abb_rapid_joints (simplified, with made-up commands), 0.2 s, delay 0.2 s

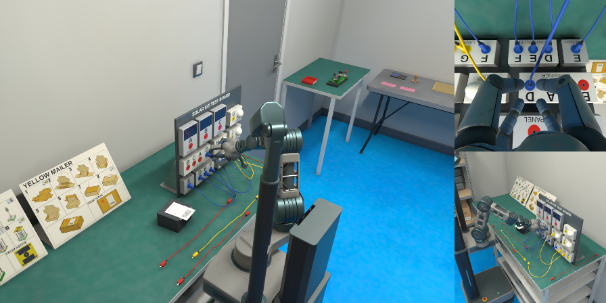R joints 105 -63 11 117 -34 4 -70, 503 -337 208, 82 2 -57, 38 71 58, 40, tips 0 -29 157, 28 0 158, 0 31 157, -30 0 157. Torso joints 585. Base. Camera -444 914 1214, 49 -69 -53, -80 -60 4
MoveAbsJ [104.7,-63.3,10.9,117.2,-34.2,4.2,-69.7], v10, fine, tool0;
g_MoveTo 40.1;
Set_thumb [0.0,-28.6,157.1];
Set_index [28.0,0.0,157.8];
Set_middle [0.0,30.6,157.4];
Set_ring [-30.5,0.0,157.5];
Set_torso [584.9];
Set_base [0.0,0.0,0.0];

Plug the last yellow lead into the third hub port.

MoveAbsJ [112.7,-68.2,-0.2,116.7,-33.8,25.2,-65.6], v300, fine, tool0;
g_MoveTo 40.4;
Set_thumb [0.0,-29.3,157.2];
Set_index [28.1,0.0,157.7];
Set_middle [0.0,31.0,157.5];
Set_ring [-30.7,0.0,157.5];
Set_base [-0.1,0.0,0.0];
